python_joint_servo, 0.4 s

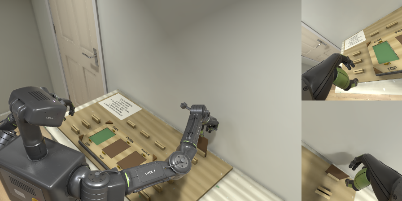R joints 76 36 -55 51 48 -69 27, 694 -393 1029, 0 1 -100, 95 -30 0, 36, tips 15 21 124, 23 72 125, 6 72 125, -10 41 66, -22 39 59. L joints 30 56 -12 120 51 -91 30, 466 324 1041, 1 1 -100, -100 1 -1, 36, tips 15 -21 124, 24 -73 125, 6 -72 125, -10 -41 66, -21 -39 60. Torso joints 467. Base. Camera -384 -668 1977, 72 40 -57, 47 -88 -2
right.servo_j([1.326, 0.635, -0.957, 0.890, 0.832, -1.211, 0.473])
right.gripper.move(0.036)
right.move_thumb(0.015, 0.021, 0.124)
right.move_index(0.023, 0.072, 0.125)
right.move_middle(0.006, 0.072, 0.125)
right.move_ring(-0.010, 0.041, 0.066)
right.move_little(-0.022, 0.039, 0.059)
left.servo_j([0.532, 0.983, -0.205, 2.093, 0.898, -1.593, 0.526])
left.gripper.move(0.036)
left.move_thumb(0.015, -0.021, 0.124)
left.move_index(0.024, -0.073, 0.125)
left.move_middle(0.006, -0.072, 0.125)
left.move_ring(-0.010, -0.041, 0.066)
left.move_little(-0.021, -0.039, 0.060)
torso.move(0.467)
base.move(0.000, 0.000, 0.000)

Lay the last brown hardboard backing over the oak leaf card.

right.servo_j([1.323, 0.641, -0.955, 0.894, 0.835, -1.208, 0.470])
right.move_middle(0.006, 0.073, 0.125)
right.move_little(-0.021, 0.039, 0.059)
left.servo_j([0.538, 0.980, -0.210, 2.100, 0.895, -1.602, 0.532])
base.move(0.000, -0.002, 0.007)
